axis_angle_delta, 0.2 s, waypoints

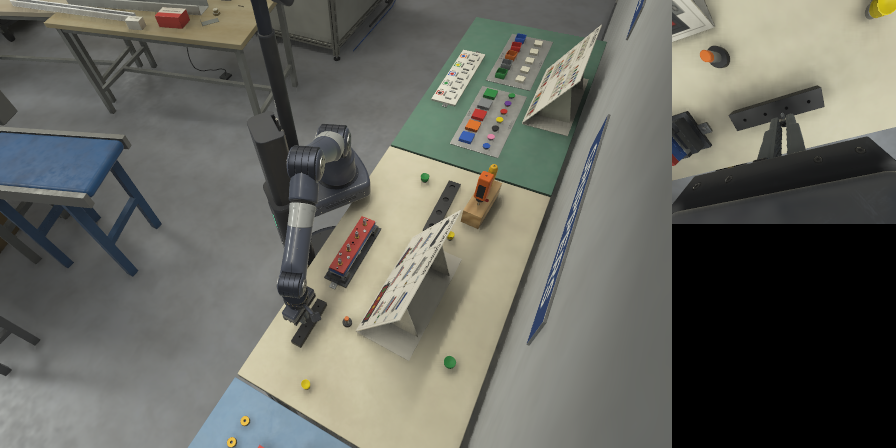R -272 -492 81, 0 0 -100, -80 -60 0, 10. Base. Camera -299 -1101 1356, 17 57 -81, 92 -39 -9

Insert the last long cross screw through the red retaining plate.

position: 2.6 2.1 2.8; rotation: 0.02 -0.02 -1.00 3.1; gripper: 0.0
base: 0.0 0.0 0.0
